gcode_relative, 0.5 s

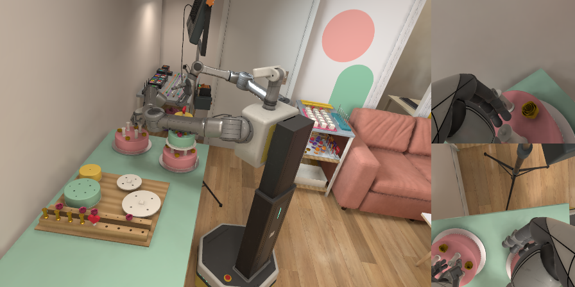R 703 72 340, 7 91 -41, -3 -41 -91, 104, tips 9 -10 133, 25 112 135, 6 113 135, -11 113 131. L 791 272 142, 3 3 -100, -70 -71 -5, 33, tips 14 -26 134, 25 -75 135, 7 -75 135, -11 -44 71. Base. Camera -629 1175 1027, 56 -66 -50, -70 -70 15

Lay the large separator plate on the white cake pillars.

T2 G91 G1 X-0.5 Y0.7 Z34.4 A0.0 B0.0 C0.0 S33.3
